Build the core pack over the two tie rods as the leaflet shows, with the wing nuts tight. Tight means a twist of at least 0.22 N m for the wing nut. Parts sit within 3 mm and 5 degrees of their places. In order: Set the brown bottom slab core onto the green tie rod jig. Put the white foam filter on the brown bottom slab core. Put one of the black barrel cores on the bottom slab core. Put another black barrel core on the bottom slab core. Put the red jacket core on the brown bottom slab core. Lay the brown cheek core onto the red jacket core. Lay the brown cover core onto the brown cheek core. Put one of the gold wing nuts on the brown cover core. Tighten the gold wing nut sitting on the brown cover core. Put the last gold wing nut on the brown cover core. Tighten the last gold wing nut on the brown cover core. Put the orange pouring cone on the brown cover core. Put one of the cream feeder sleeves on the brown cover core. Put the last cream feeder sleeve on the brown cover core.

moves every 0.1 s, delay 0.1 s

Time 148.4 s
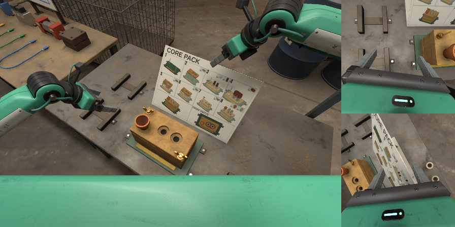C557 R549592367468586539578501563074e644552294 L436626345539582541572500431110e350594257 E500557

R538509530499499499500
R537517528499499499500
R533525526499498498500
R528533522498498498500
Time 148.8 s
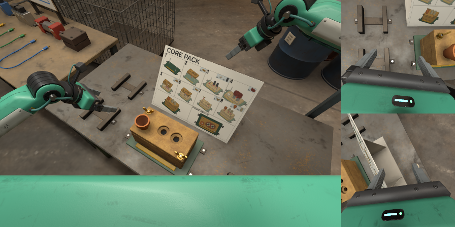C557 R566596381469588536576501564074e646555292 L436626345539582541572500431110e350594257 E500557

R522540517498499498500e495512506
R516545512499499498500e495511506
R512547508499499498500
R509549506499499498500
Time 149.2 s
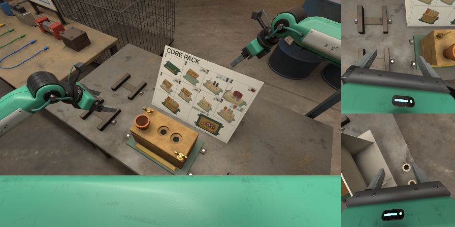C557 R576614389471590532575500567074e644560293 L436626345539582541572500431110e350594257 E500557

R507550505499499498500
R507549504499499499500
R507545504499499499500
R505535503500499499500
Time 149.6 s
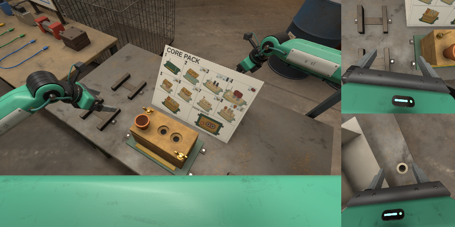C557 R580636392472591530573500568074e641568296 L436625345539582541572500431110e350594257 E500557

R504524502500499499500
R502512500
hold
R500499499
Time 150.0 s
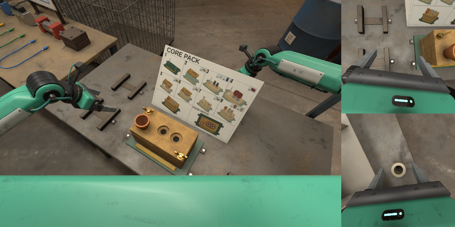C557 R582648393473592528572500569074e639573297 L436625345539582541572500431110e350594257 E500557

hold
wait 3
R499499500
hold
hold
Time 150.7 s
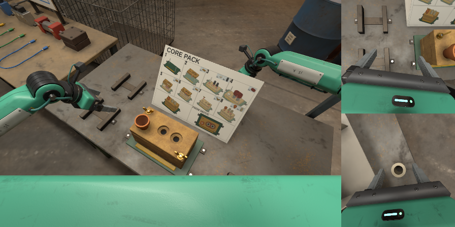C557 R582648393473592529572500569074e639573297 L436625345539582541572500431110e350594257 E500557

hold
R500511498500500500496
R500523498500500500488
R500525499
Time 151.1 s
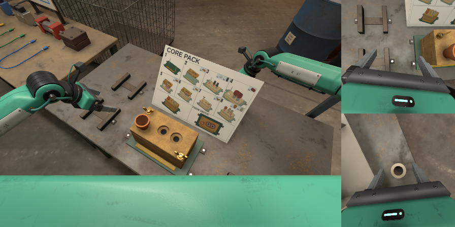C557 R582652393473592529572500569064e639574298 L436625345539582541572500431110e350594257 E500557

R500520499
R500511498
hold
hold
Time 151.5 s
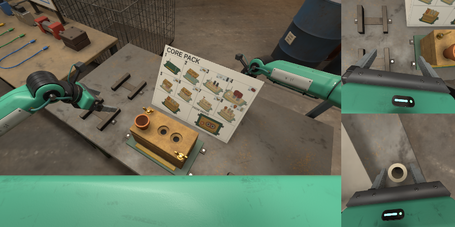C557 R582659393473592528572500569062e637578298 L436625345539582541572500431110e350594257 E500557

R500499499500500500477
hold
hold
hold
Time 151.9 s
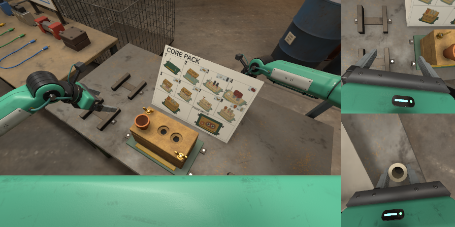C557 R582659393473592528572500569043e637578298 L436625345539582541572500431110e350594257 E500557

hold
R500499499500500500493
R500499499500500500504
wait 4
R500487499
R499474499e503486501
R498461497
R496453495
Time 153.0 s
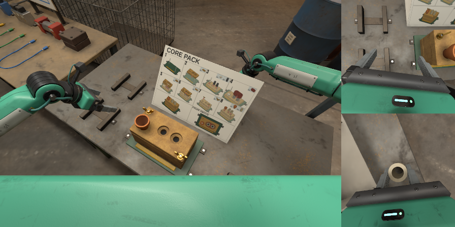C557 R581652393473592528572500569043e638575298 L436625345539582541572500431110e350594257 E500557

R496449495500500500500
R496449495
R495448494
R495447494
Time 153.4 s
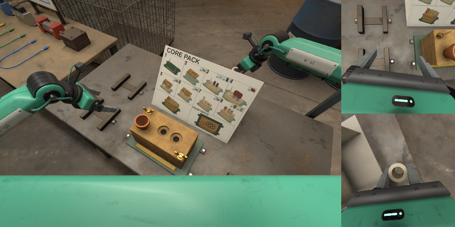C557 R579630391473592529573500569043e641567296 L436626345539582541572500431110e350594257 E500557

R494448494500501500500
R494448494e501479501
R493449493
R490450490
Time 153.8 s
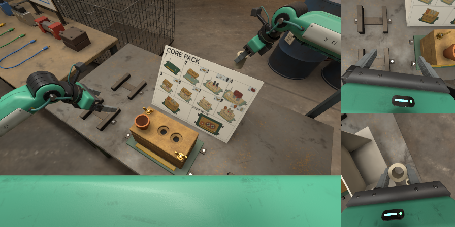C557 R577607389473592529573499568043e643558295 L436625345539582541572500431110e350594257 E500557

R485454485
R479457480
R473466475
R467473471500501500500
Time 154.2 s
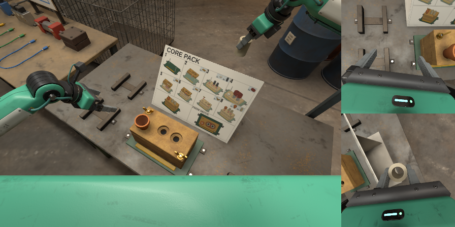C557 R569587382473592529573500568043e643550295 L436625345539582541572500431110e350594257 E500557

R464483467e495488505
R462491466
R461496465499500501500
R461498465
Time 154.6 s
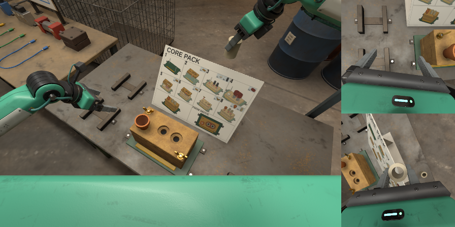C557 R553581368474592530574499567043e642545297 L436625345539582541572500431110e350594257 E500557

R462499464
R462501464500500500500
R462504465
R462508466e480494519
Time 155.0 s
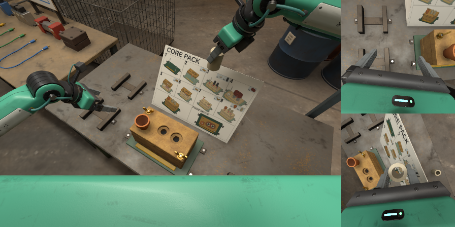C557 R535582353474592529574500567043e637544302 L436625345539582541572500431110e350594257 E500557

R463513466
R465517467500501500500
R467523469
R469527471
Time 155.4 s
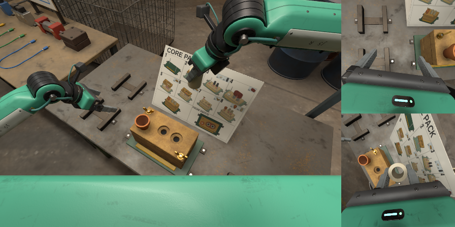C557 R519589339474592530575500566043e627543311 L437626345539582541572500431110e350594257 E500557

R472532473
R473534474
R475536476
R476538476e469522516 Le501502501
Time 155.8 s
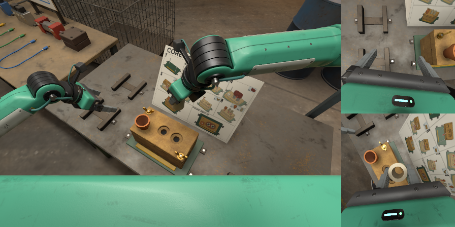C557 R506603327474592530575500566043e614549321 L437626345539582541572500431110e350594257 E500557

R476537477500501501500e467524514
R478534479e471524512
R486529485
R493522492
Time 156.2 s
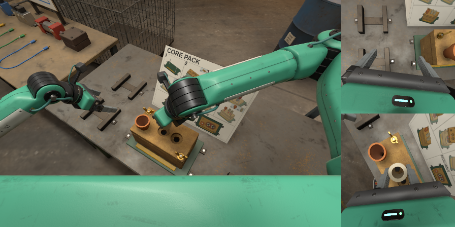C557 R496620318474592530576500566043e600559327 L437626345539582541572500431110e351593257 E500557

R498511496
hold
hold
hold
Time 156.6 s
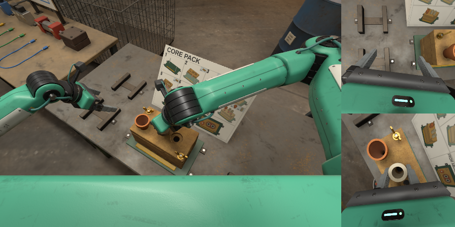C557 R494624317474592530576500566043e597564328 L437625345539582541572500431110e351594257 E500557

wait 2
R502499499
hold
R502500499
hold
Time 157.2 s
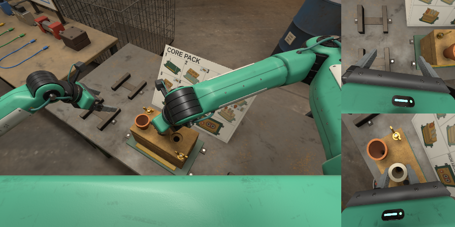C557 R494624317474592530576500566043e597564328 L437625345539582541572500431110e351594257 E500557

hold
hold
R500505498
R500511497
R500512498
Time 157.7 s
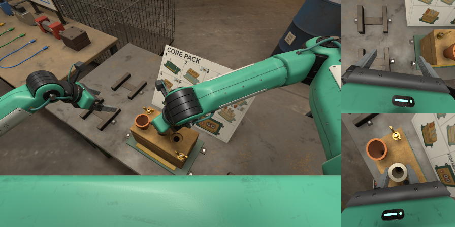C557 R494625317474592530576500566043e597565328 L437625345539582541572500431110e351594257 E500557

R501510499
R501506499
hold
hold
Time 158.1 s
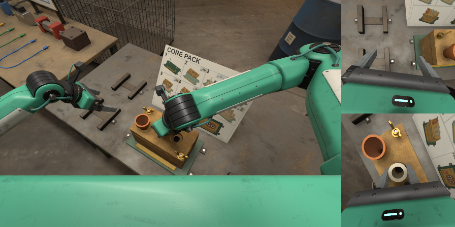C557 R494629317474592530575500566043e597568328 L437625345539582541572500431110e351594257 E500557

R501499499
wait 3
R501499499500500500519
hold
hold
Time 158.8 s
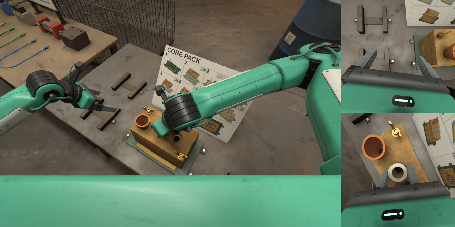C557 R494629317474592530575500566053e597568328 L437625345539582541572500431110e351594257 E500557

hold
hold
R501490499
R501479499
R503468504
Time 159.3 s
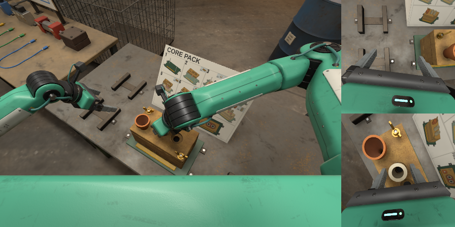C557 R494628317474592530576500566062e597567328 L437625345539582541572500431110e351594257 E500557

R506463510
R511464522499500499500e517471496
R516469535499501499503e523474492 Le501501501
R517470542
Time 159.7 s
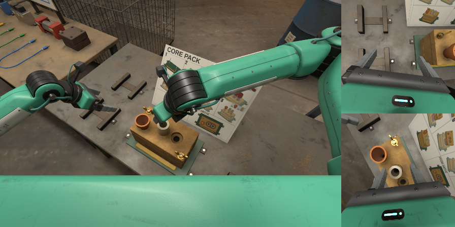C557 R497612322475592529575500566062e601556327 L437624345539582541572500431110e351594257 E500557

R518472542499501499500
R519473541
R518471542
R519473543500501499500
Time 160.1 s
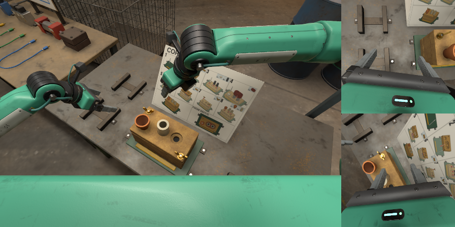C557 R504601341476593528576500565065e610549323 L437625345539582541572500431110e350594257 E500557

R521476542499501499500
R525482542e511492493
R529488542500501499503
R533493541500501499500
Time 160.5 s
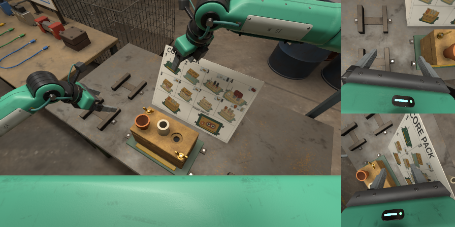C557 R513591361477594527577501564065e616545319 L437625345539582541572500431110e351594257 E500557

R537497538499501500500
R543499532499501499500
R547500524
R551501516500501499500
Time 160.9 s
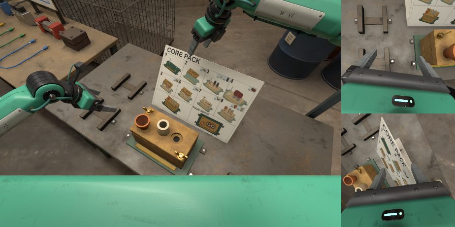C557 R530589378479594525578501563068e621546316 L437625345539582541572500431110e350594257 E500557

R552504509500501499503
R550512505500501499500
R548523502499501499500e522509480
R543532499499501499500
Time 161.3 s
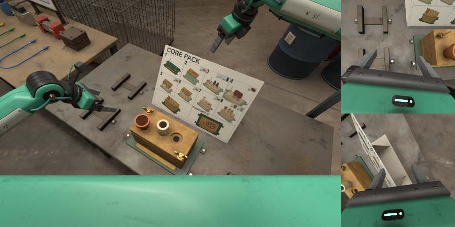C557 R552592383480595525578500562071e632549307 L436625345539582541572500431110e350594257 E500557

R537537497499501499500
R534541495499501499500
R533541495
R533541495499501499500
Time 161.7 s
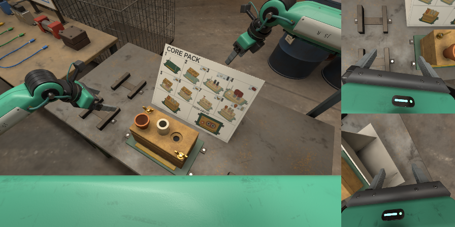C557 R569607382482595524579500561071e640554298 L436624345539582541572500431110e350593257 E500557

R534541494
R533541495499501499500e509512486
R533541495e506510490
R533541495500501499500
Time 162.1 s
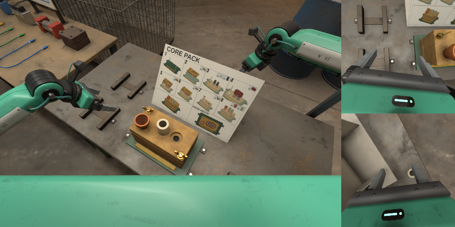C557 R584627380483596522580500560071e645561291 L436625345539582541572500431110e350594257 E500557

R532540495499501499500
R526531496
R519523496
R510512497
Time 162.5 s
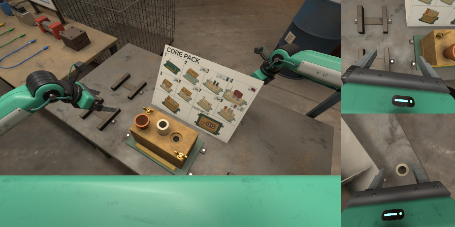C557 R598644379484596521581500559071e648566287 L436625345539582541572500431110e350594257 E500557

hold
R500499499
hold
hold
hold
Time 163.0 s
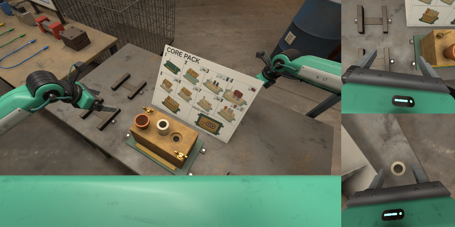C557 R601648378485596521581500559071e648567286 L436625345539582541572500431110e350594257 E500557

R499499499
hold
R499499499
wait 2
R499511499
R499524499500501500491
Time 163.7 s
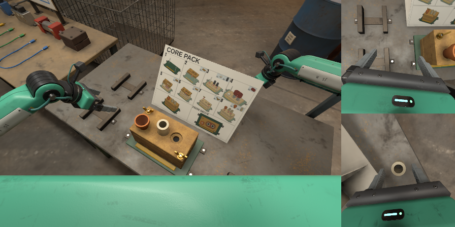C557 R600648378485596522581500559071e648567286 L436625345539582541572500431110e350594257 E500557

R500526499
R500521499
R500511499
hold
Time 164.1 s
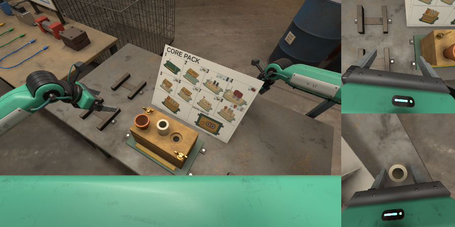C557 R600659378485597521581500559062e646572288 L436625345539582541572500431110e350594257 E500557

hold
R500498499500500500477
hold
hold
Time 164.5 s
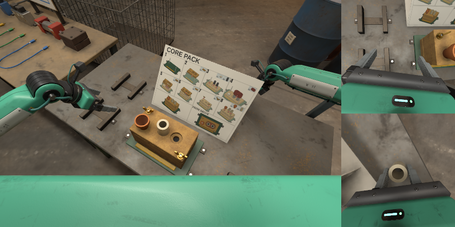C557 R600659378485597521581500559047e646572288 L436625345539582541572500431110e350594257 E500557

R500499499500500500493
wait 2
R498488499501500500504
R496475498
R490463496e503485500
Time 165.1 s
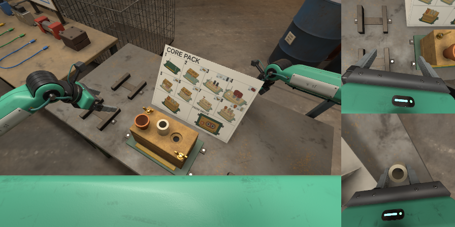C557 R600657378485596522581500559043e647571287 L436625345539582541572500431110e350594257 E500557

R482457495499499500500
R477453494
R476454494
R476453494
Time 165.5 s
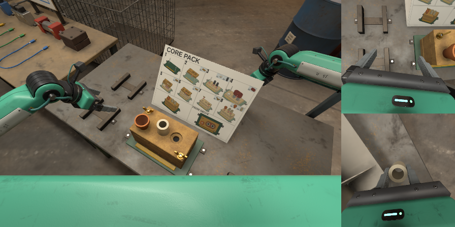C557 R593640377485597521581500559043e648565287 L436625345539582541572500431110e350594257 E500557

R476454494
R476455494e496484508
R476454494e495482509
R476454493
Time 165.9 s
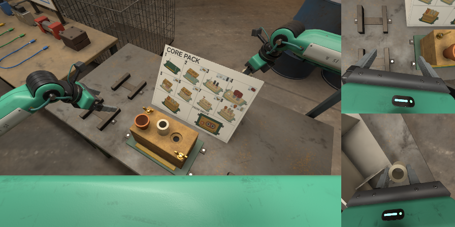C557 R582619375484596521581500559043e647558289 L436625345539582541572500431110e350594257 E500557

R476454493
R476453494500499500500
R475454493
R472457492
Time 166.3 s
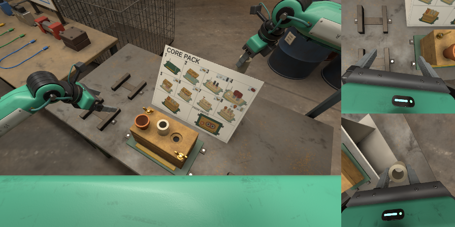C557 R571599372484596521580500560043e645552293 L436625345539582541572500431110e350594257 E500557

R467462489
R462473485e483485518
R456484480e481487519
R455493476e480490519
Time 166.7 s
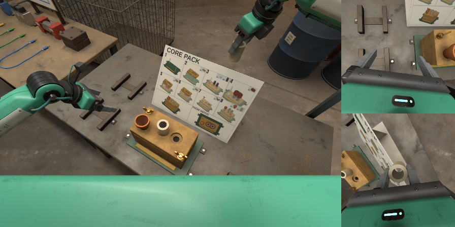C557 R557583368484596521580500560043e639545300 L436625345539582541572500431110e350594257 E500557

R457498473
R460499468
R463500464
R467503461500499500500
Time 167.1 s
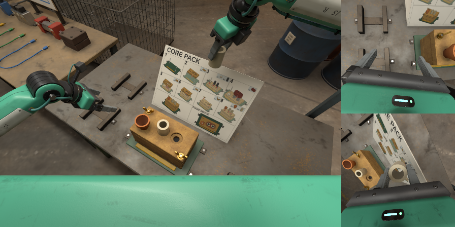C557 R537582356484596521580500560043e631541307 L437625345539582541572500431110e350594257 E500557

R469508459
R473515460
R477522461e485504512
R479527461e485505512
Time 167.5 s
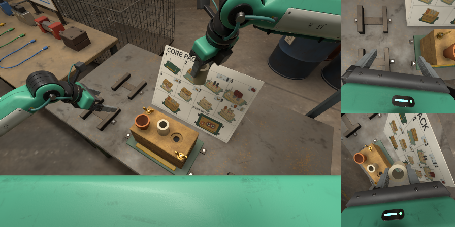C557 R523585339485596521580499560043e623540314 L437625345539582541572500431110e351594257 E500557

R480528461
R481529462500499501500
R481530462
R482530463
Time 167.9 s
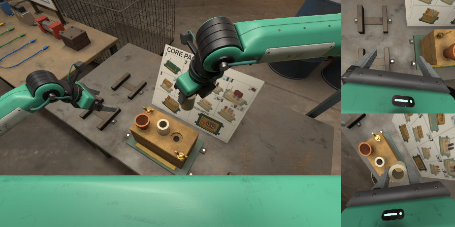C557 R514598323484596521579500561043e615543320 L437625345539582541572500431110e351594257 E500557

R484531467
R490535479
R497537491e492524504 Le501500501
R501533497
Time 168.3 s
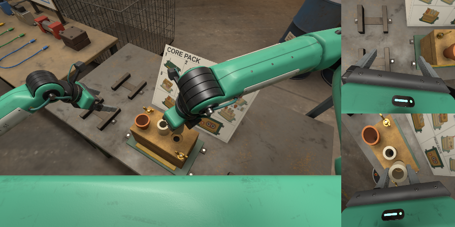C557 R507613310484596521579500561043e604552326 L437625345539582541572500431110e351594257 E500557

R501525498
R501513498
hold
hold
